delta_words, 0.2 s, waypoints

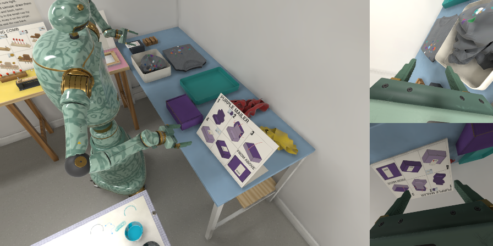R -5 863 671, 81 38 44, -47 -2 88, 110. L -386 852 1608, 88 42 24, -26 83 -49, 75. Base. Camera 1058, 0 76 65, 100 0 0

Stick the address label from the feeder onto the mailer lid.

R away 1 tipaway 0 L left 103 down 16 away 58 tipaway 7 cw 1 tipleft 14 B500500500
